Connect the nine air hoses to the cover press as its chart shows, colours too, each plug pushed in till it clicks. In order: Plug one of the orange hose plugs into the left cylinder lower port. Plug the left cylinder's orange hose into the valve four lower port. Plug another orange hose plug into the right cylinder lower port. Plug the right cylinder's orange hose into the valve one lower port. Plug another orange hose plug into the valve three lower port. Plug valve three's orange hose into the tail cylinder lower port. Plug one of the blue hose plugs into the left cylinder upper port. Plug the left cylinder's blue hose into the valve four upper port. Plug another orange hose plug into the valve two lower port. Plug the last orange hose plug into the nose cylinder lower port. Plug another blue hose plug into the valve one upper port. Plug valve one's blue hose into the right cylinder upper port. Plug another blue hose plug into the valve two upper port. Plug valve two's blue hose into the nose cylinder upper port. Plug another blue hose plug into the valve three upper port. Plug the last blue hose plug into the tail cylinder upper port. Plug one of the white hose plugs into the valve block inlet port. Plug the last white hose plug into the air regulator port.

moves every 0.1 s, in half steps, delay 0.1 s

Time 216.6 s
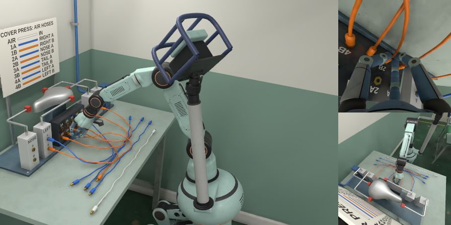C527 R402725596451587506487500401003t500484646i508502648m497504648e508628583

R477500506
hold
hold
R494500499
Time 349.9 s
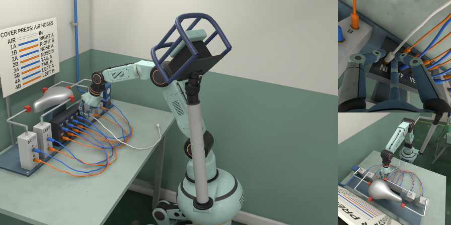C527 R408712629463592509475500403015t500469647i507503648m493503648e509629591

R525500496504486513500t500505500
R518500499502486512500t500505500
R510500500502488511500t500505500
R504500501501492506500t500505500
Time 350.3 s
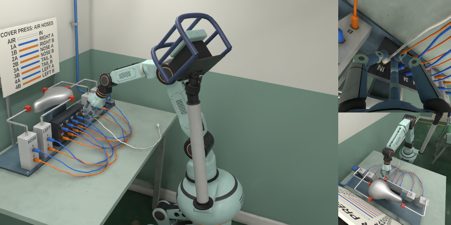C527 R412711628453588507484500401010t500475647i507503648m493503648e515625589

Rt500505500
Rt500505500
Rt500505500
Rt500506498i489495494m511494494
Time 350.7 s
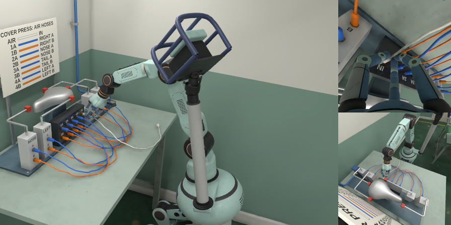C527 R413711628451587506488500401007t500480647i507503648m494503648e516624589

Rt500506497m512494494
R498500502i488494494
R495500503
R489502506
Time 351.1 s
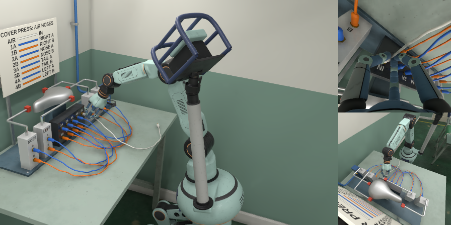C527 R413711628451587506488500401004t500482646i507501648m495501648e516625589

R485502508i488496494
R481500507
R477500506
R477500506
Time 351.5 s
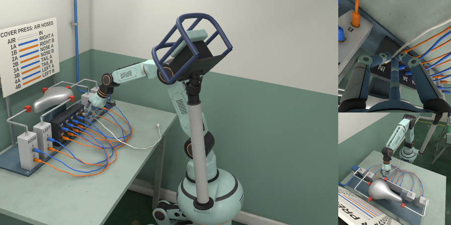C527 R412711629451587506488500401003t500483646i508502649m497503647e515625590

R481498505
R479500505
hold
hold
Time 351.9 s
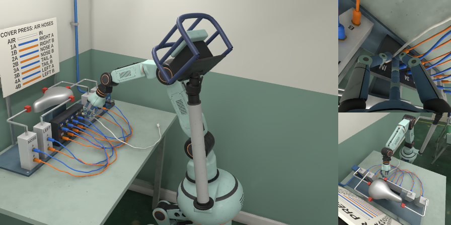C527 R411711629452587506487500401004t500484645i509502649m498504647e514626590

R496502499
R507500497
R507502497
hold
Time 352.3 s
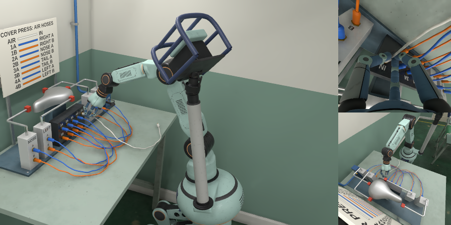C527 R411711629451587506487500401003t500483645i508501649m497503648e515625589

hold
R502500500
Rt500490500i500503498m497502499
Rt500476499
Rt500479497
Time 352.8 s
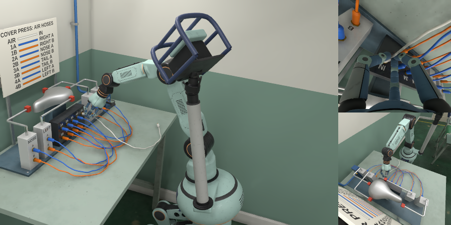C527 R412711629451587506488500401007t500479645i508502648m495503647e515625589

Rt500484499i499501499
Rt500499501
Rt500504503
hold
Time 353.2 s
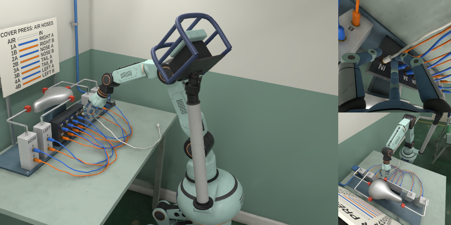C527 R412711629451587506488500401021t500461645i508504647m493504647e516625589

hold
hold
hold
R505492497t500501500
R511482494
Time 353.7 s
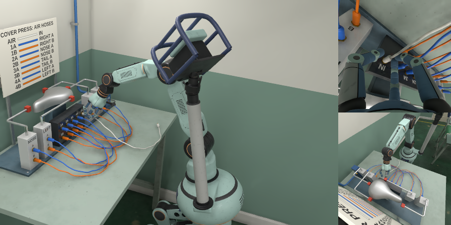C527 R412711629451587506488500401018t500465646i508504647m493504647e516625589

R527474494500504500500
R547470500500510500500
R569474509500522498500
R584480518501532496500
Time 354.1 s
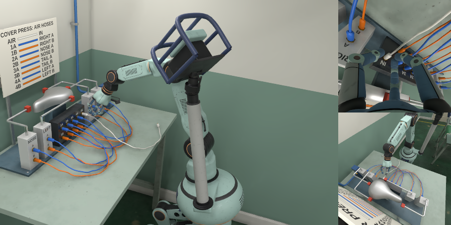C527 R420705629451587509482500402018t500466646i508504647m493504647e522622586

R591488525499536494500
R592494529499538494500
R592500531501538494500
R592504531501538494500
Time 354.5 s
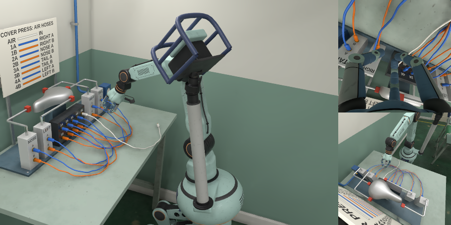C527 R440703635458588521456501410018t500466646i508504647m493504647e534617580

R592508533499538494500
R592512533499538494500
R588514533499538494500
R590518535499538496500
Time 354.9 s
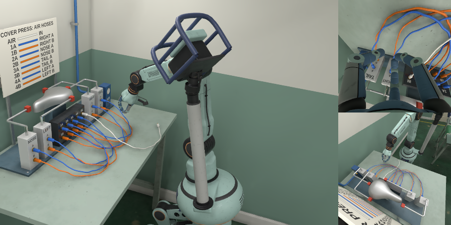C527 R460705642468590531433502426018t500466646i508504647m493504647e543615574

R587522537497538495500
R588526535497538493500
R584530534497538493500
R584534534499538496500
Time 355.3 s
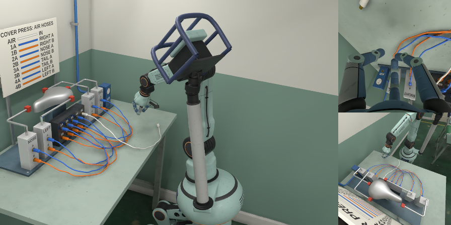C527 R479710650481591536415503447018t500466646i508504647m493504647e545614571

R582540534499540496500
R576546531497538495500
R563546524496530497500
R548540518498522498500
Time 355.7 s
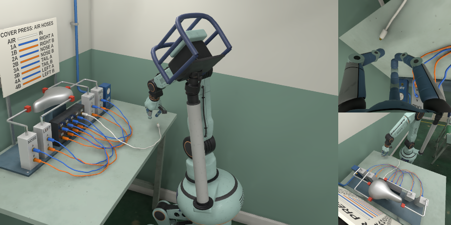C527 R497719657493592537404504473018t500466646i508504647m493504647e542615572

R531528511500514498500
R517518507
R508508503
hold
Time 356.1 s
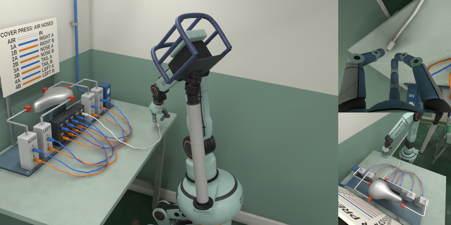C527 R503725660497593538402504481018t500466646i508504647m493504647e540615575

hold
R500500500
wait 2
R502518502
R501534506498500498500
R501544506
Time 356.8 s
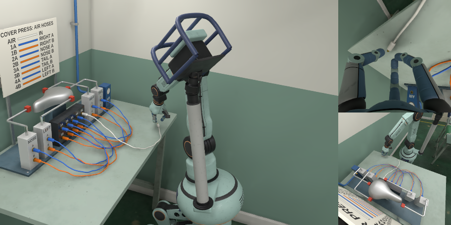C527 R503726660497593538402505481018t500466646i508504647m493504647e539615576

R501544504
R502534502
R500524500
hold
